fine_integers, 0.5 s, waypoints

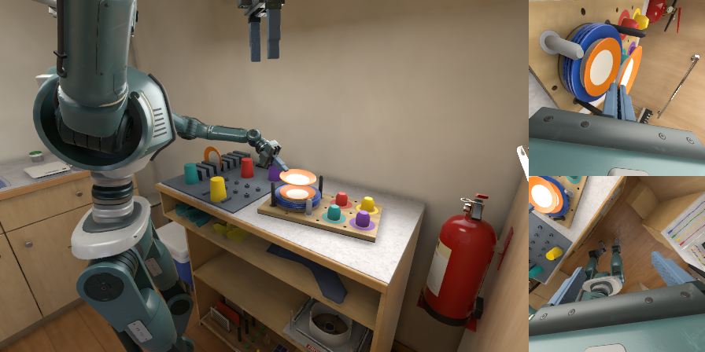R 360 -209 1374, 0 0 -100, 0 -100 0, 110. L 551 166 975, 38 -79 -49, 20 -44 87, 2. Base. Camera 200 -749 1341, 26 89 -37, 96 -29 -2
36037,-20928,137417,-31413,0,-8,11000,55084,16642,97480,20438,4554,2776,244,0,0,0

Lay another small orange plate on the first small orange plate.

36024,-20914,137420,-31410,4,1,11000,55238,16525,93810,20392,4646,2799,0,-2,4,1
